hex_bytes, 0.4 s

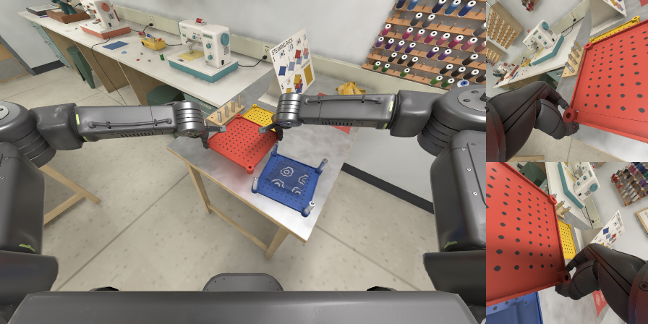R 132 433 463, 23 97 3, -15 0 99, 12, tips 12 22 105, 13 54 105, 6 38 53, -9 36 47, -18 35 43. L -129 433 425, 1 100 0, 14 0 -99, 12, tips 13 -21 104, 13 -53 106, 5 -38 53, -9 -36 47, -18 -35 43. Base. Head 0 52. Camera 564, 0 79 61, 100 0 0

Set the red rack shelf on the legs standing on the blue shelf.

800800800800800800FFF800800800800800800800800800800800800800800800800800800800800800FFF8107F28028008008008008008008008008008008008005C02AC8CF800800
